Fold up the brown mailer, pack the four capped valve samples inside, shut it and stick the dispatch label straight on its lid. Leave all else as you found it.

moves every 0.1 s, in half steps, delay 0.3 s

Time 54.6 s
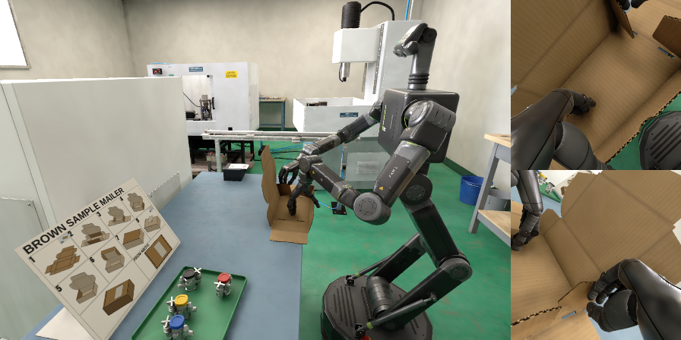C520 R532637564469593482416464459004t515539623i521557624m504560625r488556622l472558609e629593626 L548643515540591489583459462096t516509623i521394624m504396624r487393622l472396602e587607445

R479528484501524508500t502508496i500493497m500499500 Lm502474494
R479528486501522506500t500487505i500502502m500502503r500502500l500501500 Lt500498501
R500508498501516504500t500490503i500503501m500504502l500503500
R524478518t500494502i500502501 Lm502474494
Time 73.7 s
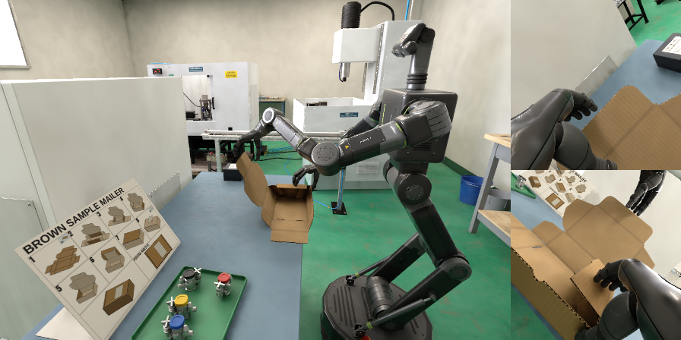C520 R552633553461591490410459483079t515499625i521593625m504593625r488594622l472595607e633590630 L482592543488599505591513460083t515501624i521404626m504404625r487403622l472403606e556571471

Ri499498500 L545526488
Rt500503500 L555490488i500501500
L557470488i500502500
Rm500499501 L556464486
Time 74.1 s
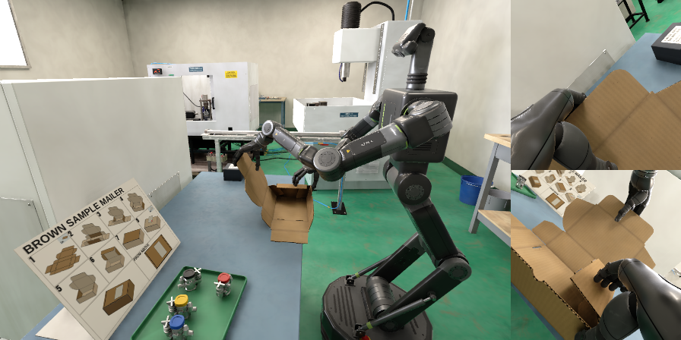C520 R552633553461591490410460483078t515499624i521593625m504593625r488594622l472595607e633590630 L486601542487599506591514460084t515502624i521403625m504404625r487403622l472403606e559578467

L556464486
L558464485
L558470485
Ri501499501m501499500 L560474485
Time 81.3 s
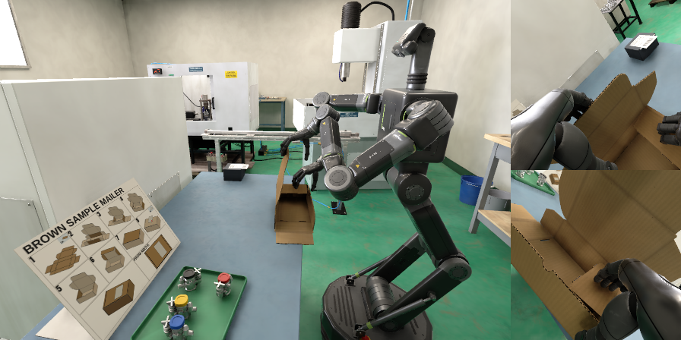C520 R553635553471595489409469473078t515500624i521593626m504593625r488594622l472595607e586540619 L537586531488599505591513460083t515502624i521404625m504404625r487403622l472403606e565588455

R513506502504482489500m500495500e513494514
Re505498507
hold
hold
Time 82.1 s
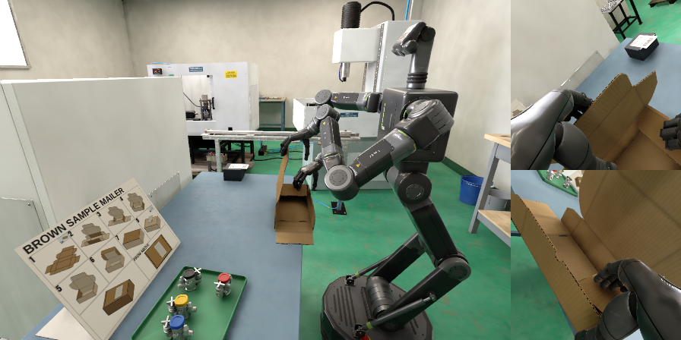C520 R555636553481598489412478458077t515500624i521593626m504591625r488595622l472595607e589537624 L537586531488599505591513460083t515502624i521404625m504404625r487403622l472403606e565588455

R505500503505482495500e508490509
R505500503505478493500m501500500
R505500503505476493500m501500500r499498500e510488510
R507498503505472493500m501500500
R505498503505470493500t500502500i500499500m500499500r500497500l500499500e507486507
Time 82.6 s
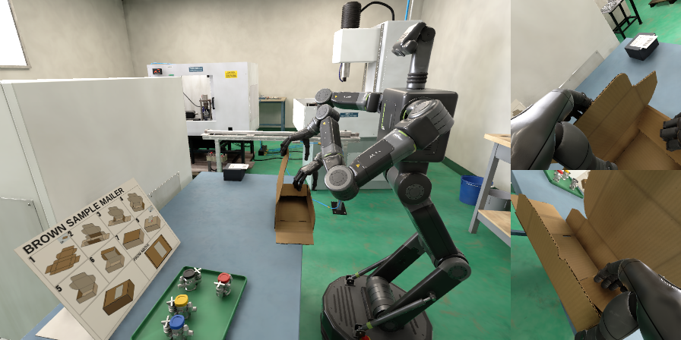C520 R555636554484598490416481450078t515500624i521593626m503592625r488594622l472595607e590535625 L537586531488599505591513460083t515502624i521404625m504404625r487403622l472403606e565588455

R487500506507468493500t500504500r501498500
R473500509507470493500t500511501i500496500m500496500
R479498506505482495500t500500499i500499500m500500501l500499501
Rt500497500
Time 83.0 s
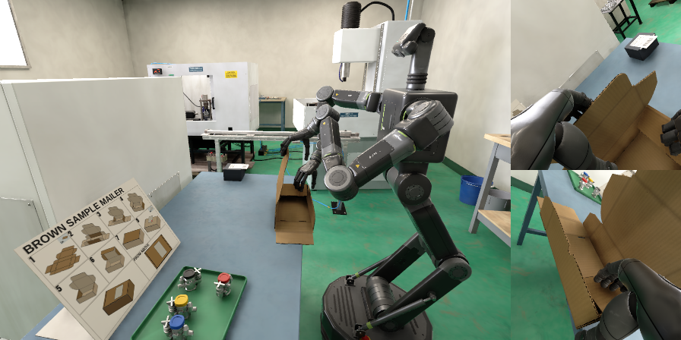C520 R556636555491599491427487433077t515501624i521593626m504592625r487593621l473594607e591532626 L537586531488599505591513460083t515502624i521404625m504404625r487403622l472403606e565588455

hold
Rm499501500l500501500
R500500498502498500500t500502500i500499500m500498500r500497500l500499500 L500498498
R491500498502488498500t500503500m500499499 L486498499500494500500
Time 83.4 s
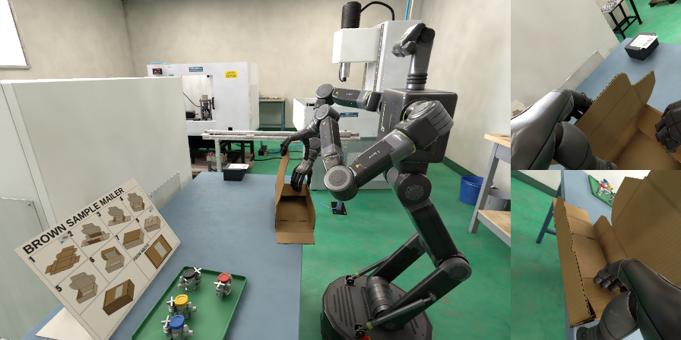C520 R553636557495600493435491425074t515503624i521591626m504592626r488593621l472593608e590530624 L537586531488599505591513460083t515502624i521404625m504404625r487403622l472403606e565588455

R483500495504476497500t501512500i500495500m500497499r500495500l500497501 L467496500500486500500i499500501
R479502496506470497500t501522499i500489500m500494500 L459496499500484502500
R479502496506468497500t501524498i500487500m500492500r500495500l499498500 L459492499500484502500i500501500
R483504497504470499500t501525496i500487499m500491500r500495500l499498500 L467470500502488500500i501501499e477468510
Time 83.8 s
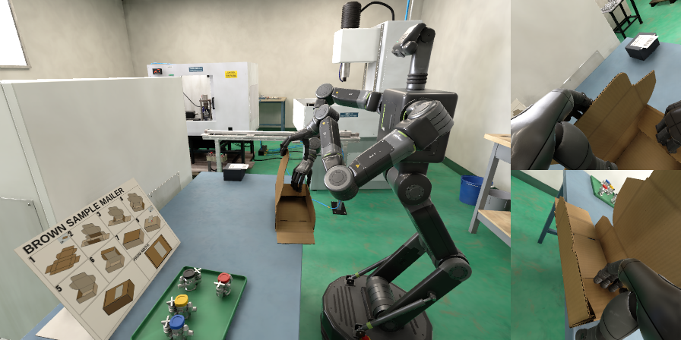C520 R551636556496600493440492421072t515504625i521591626m504591625r488590621l473589609e590530623 L535586531488599505592513463083t515502624i521404625m504404625r487403622l472403606e564587457

R492508499502476500500t501517496l500499499e503534508 L482448499t500499500i501499499m500502500r500502500e466446502
R498514502500482500500t500513497i500489498m500486499r500496500l499500498e511542514 L502450498500498502500t500496501i500499500m500501500l500501501e474456501
R503518504500486500500t500504499i500494499m500491499r500496500l500495500e513544514 L522470500501498504500t500497500i500503500m500502500r500503500l501500500e489482506
R503520504500488500500t500499501i500499500m501500500r500499500l500499500 L543492502501498508500t500496501l500503501e498498502
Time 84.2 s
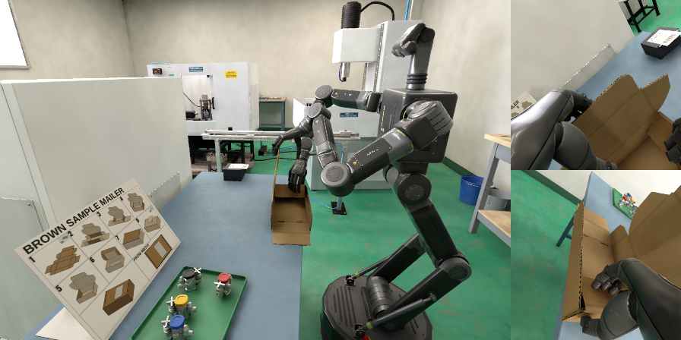C520 R547637556499600496459495409040t516526623i521577625m504585625r488584621l473583611e589534623 L526582532487599504595513472083t515502624i521405625m504404625r487403622l472403606e560580458

R505518505500490500500i500502501m500505500l501498501 L557510500501498508500t500490501i500507501m500502500r500504500l500504502e499498492
R503514506500490500500i500502501r499500500l500500501 L563518499501498508500t500498500i500503500m500504500l500503501e503502493
R503514504502490500500t499493501i500501500m499497500r500497500l499504498e507528505 L563518501501498508500t500494500i500504500m500502500r500504500l500502501e504506501
R501514504502490500500t499494501r500495500l499499498 L562516503501496506500t499504499i500499500m500502500e489480496
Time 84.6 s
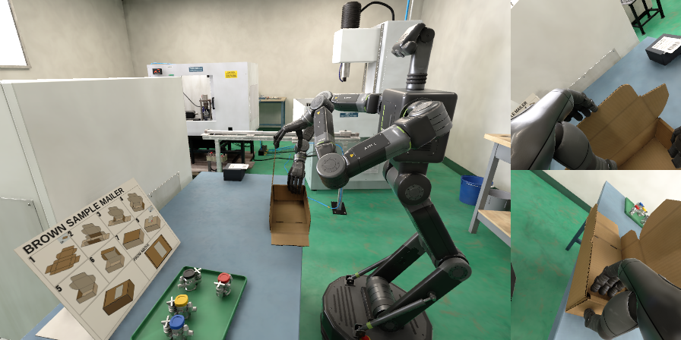C520 R547641557499600495469495405032t516530623i521574625m505579625r488581621l473581611e591542625 L532577532483598505595517474076t515498625i521407625m504406625r487406621l473406607e558578458

R501514506502490500500m500493500r500493500l500497498 L558520504503496506500t500499499i500503500m500505500r500503500l500503501e472446489
R499506504502492500500t500502500i500498500m501500500r500500501l500494498e504516501 L545532510501498508500t500497500i500504500m500502500e479460496
R498502502502496500500t501507499i500497500m500501500r500499500l500496499e504514501 L530548519501498508500t500500499i500500499m500501500r500502500e500502512
R497502505502498500500i500497500m500501500r500499500e502510502 L525554528502498510500t500499500i500499500m500501500r500502500l500501500e512524522
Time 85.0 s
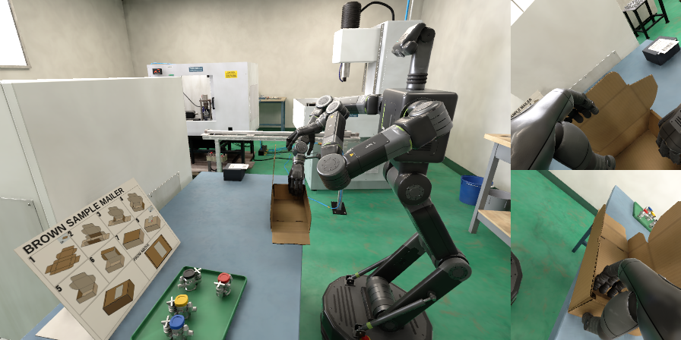C520 R547644558500600496476496403039t515523624i521576625m504579625r488578621l473580611e592547626 L545581533478597505594523477070t515494625i521410626m504409625r487411621l472409609e556573457

R495502505502498500500t500506499i500496500e502508500 L524554528502498510500t500492500i500504500m500504500r500503500l500503500e515528526
R495500505502496500500t500506499i500495499m500498500r500498500l500499500e500506498 L524554528502498510500t500498500i500503500m500502500l500502500e515528526
R494500503504496499500t500506499i500494499m500498500r500497500l500499500e497504496 L524556528504498509500t500498500i500505500m500505500r500503500l500502500e517530527
R496500503t500507499i500494499m500497500l500498500e497502496 L524554528504498511500t500495500i500503500m500503500e517528527
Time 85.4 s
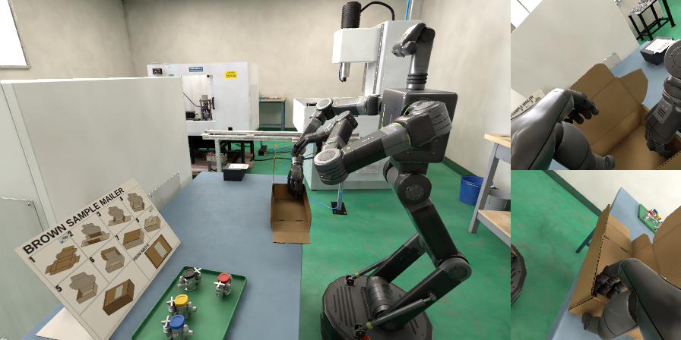C520 R547645559500600497480497402036t516526624i521575625m504578625r488577622l473575609e593549626 L551592537471595506593530478066t515493624i521412625m504412625r487413621l473412609e557576461

R496498503502498502500t500508498i500494499r500497499 L523554526502498510500t500499500i500502500m500502500r500502500l500501500
R496496503502498502500t500509498i500493499m500497500r500496499l500498500 L523552526502498510500t500499500i500501500m500501500r500502500l500502500
R498494500502498500500t500509498i499493499l500498500 L523554526502496510500t500493499i500505499m500504499r500503500l500503500
R500492500t500510498i499492499m500497500r500497500l500498500 L523554526504496511500t500499500i500502500m500502500r500502500l500501500
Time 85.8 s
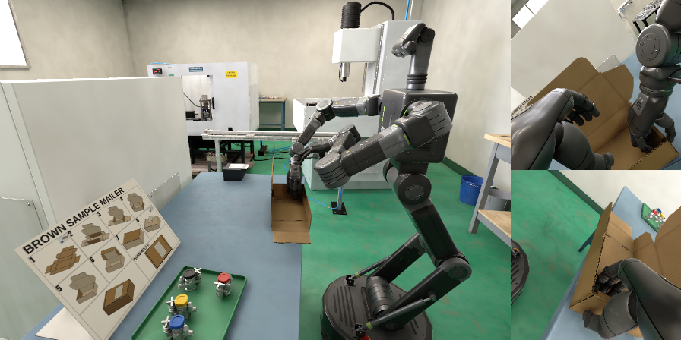C520 R545645561501600499482499402030t516529623i521572625m504576625r488575622l473574609e592550626 L555604544463593507591538481054t515487625i521418625m504417625r487417621l473415609e561582467

R500490500t500510497i500492498m500497499r500497500l500498500 L524554528504498511500t500496500i500502500m500502500r500503500l500503500
R502488500t500512496i500490498m500496499r500496500l500498500 L524556528502498510500t500489499i500506500m500504500e537538526
R502488500t501514496i500489498m500496499l500498500 L521552527502498510500t500499500i500501500m500501500r500502500e548548518
Rt501515496r500496499 L508542523t500504500m500502500e546546508
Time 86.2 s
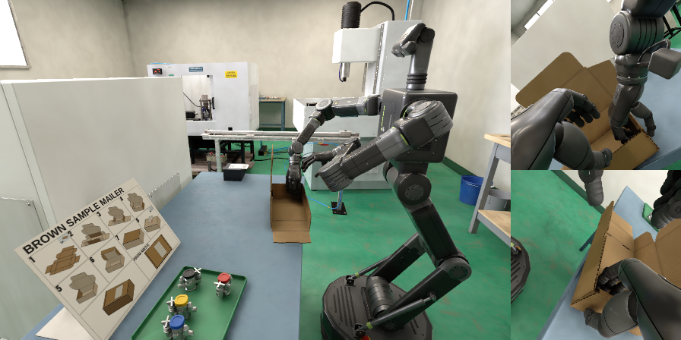C520 R545644562501600500483500401024t515532623i521570625m504573625r488573621l473571609e592549626 L560616550456589508588545484049t515484624i521421625m504419625r487419621l473417609e567589473

Rt501516495i500489497r500495499 L493530518i500498500e535534500
Rt501517495i500488497m500496500l500498500 L484526515e528526497
Rm500496499 L486522513t500501500e518516501
Rt501518494i499487497 L491514508
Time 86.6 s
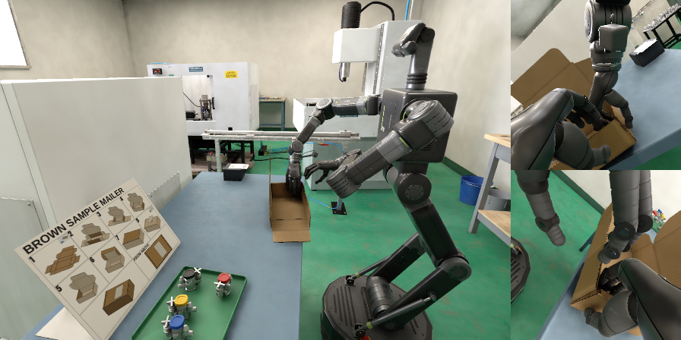C520 R545643562501600500483500401022t515533623i521568625m504571624r487571621l473569609e592548626 L562626556451587508585550485045t515482624i521422625m504421625r487421622l473420609e576598476

Rt501521492i499486496m500496499r501495499
Rt501517494i499488497m500497499r501496499
hold
Rt500517494
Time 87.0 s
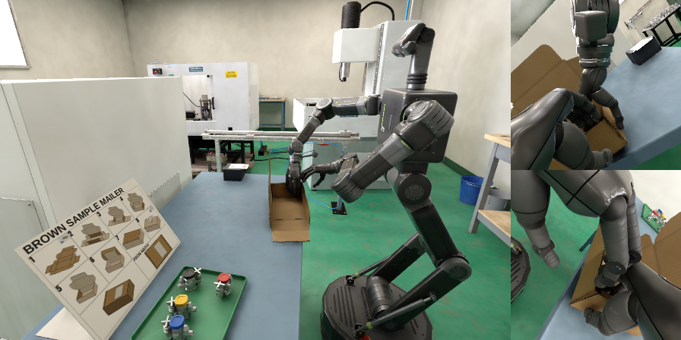C520 R545643562501600500483500401021t515533624i521568625m504570625r487570621l472568609e592548626 L559630559451587508585550485047t515484624i521422625m504423625r487421622l473420609e578600476

Lm499499500
R504496497 L502498498
R506494497 L503496495
R506494499
hold
Rt500518493i500487496
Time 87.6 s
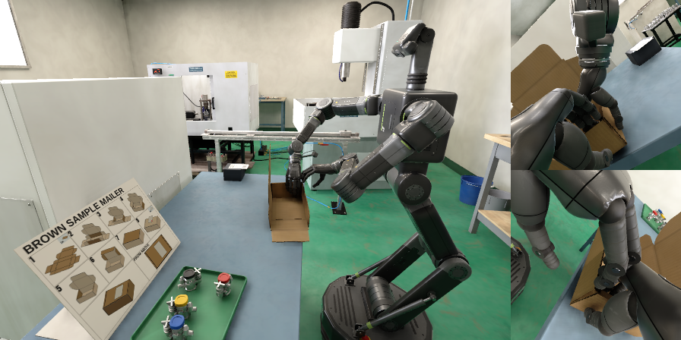C520 R545643562501600500483500401021t515533624i521568625m504570625r488570621l472568609e592548626 L560630559451587509585550485047t515484624i521422625m504423625r487421622l473420609e578600476

Rt501521492i500486496m500496499
Rt501525489i500483494m500495498r500495499
R502496498
R502494498t501526489i499483494m500494498l500499500 Lm500499501
R504492497t501524490i499484495m500495499
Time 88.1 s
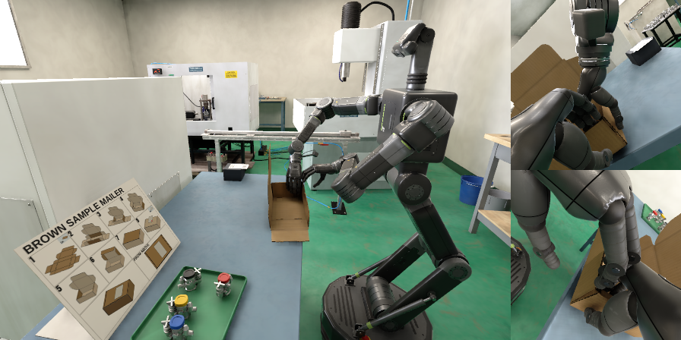C520 R545642562501600500483500401021t515533624i521568625m504570625r488570621l472568609e592548626 L560630559451587509585550485047t515484624i521422625m504423625r487421622l473420609e578600476

Rt501523491l500499500
R502494498t500517494i500488497m501498500
R502494498t500518493i500487496m501497499
R502494498t500520492i499485496r500496499
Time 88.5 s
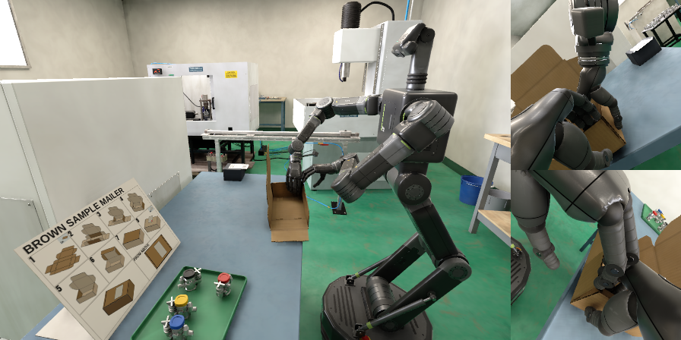C520 R545641562501600500483500401017t516535623i521566625m504568624r488568621l472567609e593547626 L560630559451587508585550485047t515484624i521422625m504423626r487421622l473420609e578600476

Rt499515495i499489497m500498500
hold
Lm500499499
Rt500516494i500488496m500497499l500498500
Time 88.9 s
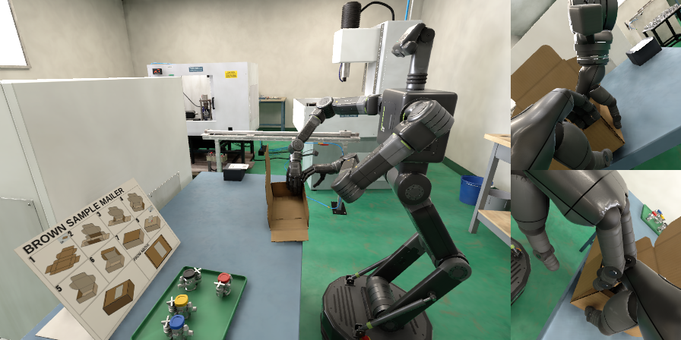C520 R545641562501600500483500401017t516535623i521566625m505568624r488568621l472567609e593547627 L560630559451587508585550485047t515484624i521422625m504422626r487421622l473420609e578600476

R502496498
R502494498
R502492498 Lm500498500
R502492498t500520493i500486496m500497499l500498500
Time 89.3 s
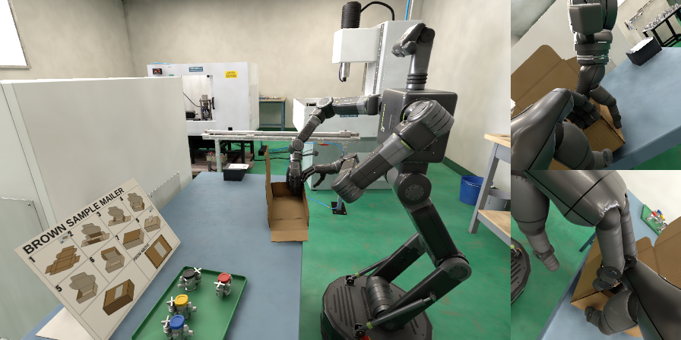C520 R545641562501600500483500401017t515535623i521565625m504568624r488568621l472566609e593547627 L560630559451587508585550485047t515484624i521422625m504422625r487421622l473420609e578600476

R502492498t501523491i500485495m500496499r500496499
R502492498t501525490i500483495m500495499 Lm501499501
Rr500496499l501498499 Lm501500501
R502494498t500524490m500495499r501496499l501497499
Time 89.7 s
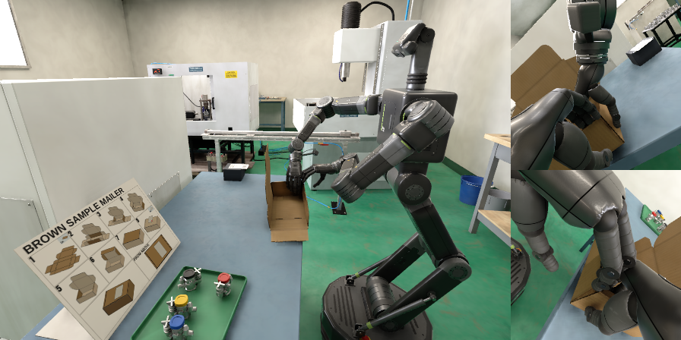C520 R545640562501600500483500401015t515536623i521565625m504567624r488567621l472566610e593546627 L560629559451587509585550485047t515484624i521422625m504421625r487421622l473420609e578600476

Ri499484494r501496499
Rt500524490m500496499l500498500
Rm500496499r500496499
Ri499486495l500498500 Lm499501500
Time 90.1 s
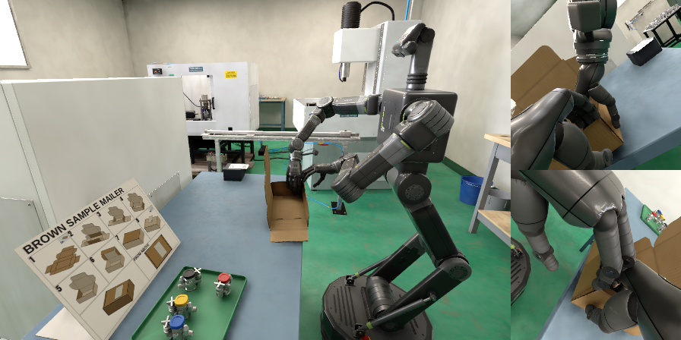C520 R545640562501600500483500401010t516539623i522562625m504564624r488565620l473565609e593546627 L560629559451586508585550485047t515484624i521422625m505421625r487421622l473420609e578600476

Ri499486495m500497499r500497499l501497499
R501492496
R502490498i499485495m500496499
R502490498t501521490 Lm500501501
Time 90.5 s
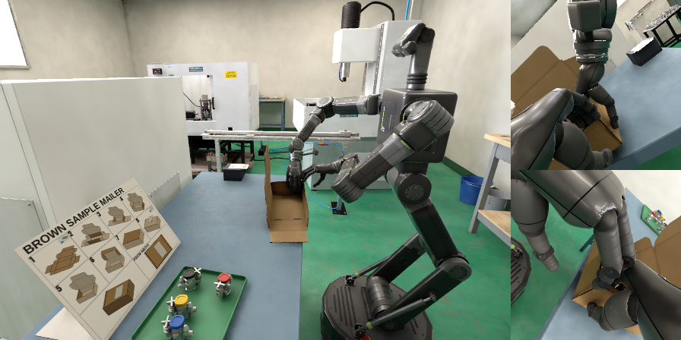C520 R545640562501600500483500401005t515542622i521560624m504563624r488563620l473564609e593546627 L560629559450586508585550485047t515484624i521422625m504422625r487421622l473420609e578600476

R502490498t501522490r500498500
R502490498i499485494
Lm501500501
Rt502523490i498484494m500496499r500497499l500499500
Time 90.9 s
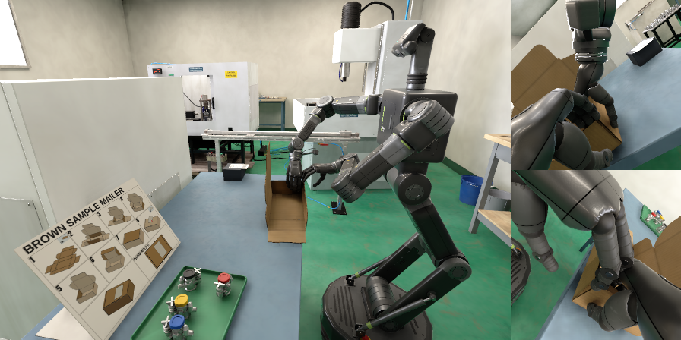C520 R545639562501600500483500401005t515541623i522559625m504562624r488563620l473564609e593546627 L560629559450586508585550485047t515484624i521423625m503422625r487421622l473420609e578600476

R501492496 Li500499501
hold
Rt502525489i500483493m501496498l500498500
Rt502523490i500484494 L498506498
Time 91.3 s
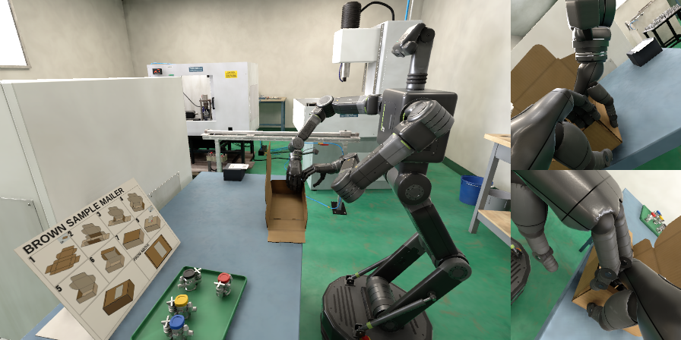C520 R545639562501600500483500401004t514541623i520559625m504561624r488562620l473564609e593545627 L560629559450586509585550485047t515484624i521423625m504422626r487421622l473420609e578600476

R503500495t502521491i500486494m500497499r500498500 L487512496500504498500
R503506495t502519492 L479518496500506498500i500499500
R503508495m500498499 L477522494500508498500i500497500m500501500
R508508497t502518493i500487495r500497499 L476524492500506498500
R511508496t504520491i500489496m500496498r500499500l501499500 L480524493i500494500
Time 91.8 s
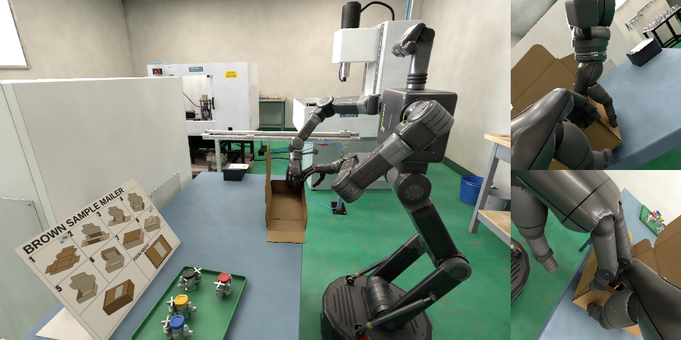C520 R545640562501600500483500402005t514541624i521559625m504561624r487563621l472564609e593546627 L559630559451586510585550484045t515484624i521425626m504422626r487422621l473420609e578599474

R513508495 L484522493i500493500
R515510495i499489496 L486522492i500491500m500499500
R515510495 L486522492i500490501m500498500r500497500
R515510495 L487522494i500489501
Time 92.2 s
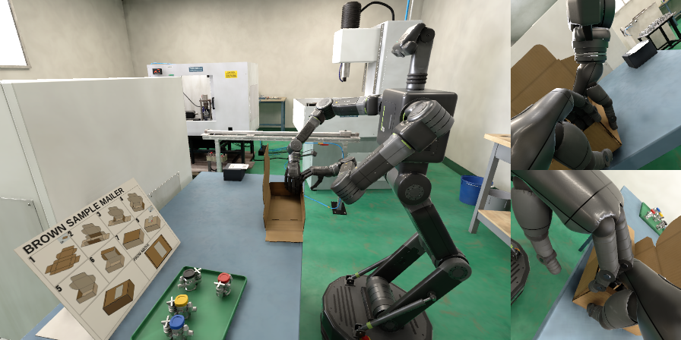C520 R544642562502600500482500402005t514541624i521559625m504562624r487563621l472564609e592549626 L557633559450586512583552481044t515484624i521427625m504424625r487423621l473420609e578600473

R515512495e500500500 L485522495i500488501r500497501
R515514495 L484522493i500487501
R515516495t503519492 L484524493
Li500487502r501499500
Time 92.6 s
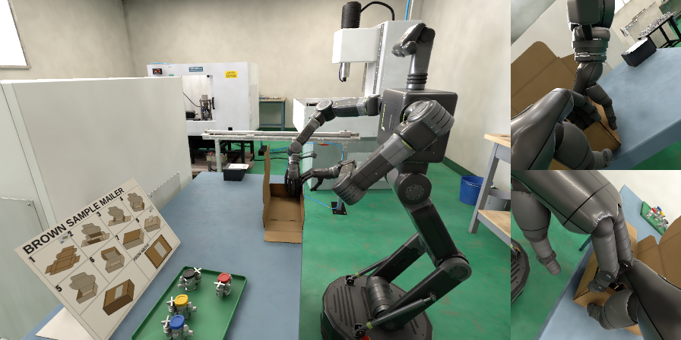C520 R544645562502600499481500402004t514541623i521560625m504561624r487563621l473564609e592551625 L557635559449585512583552481044t515484624i521427624m504423625r487422621l473420609e578600472

Li500487502
Li500486501
Lm501503500r500501500
Li500485500
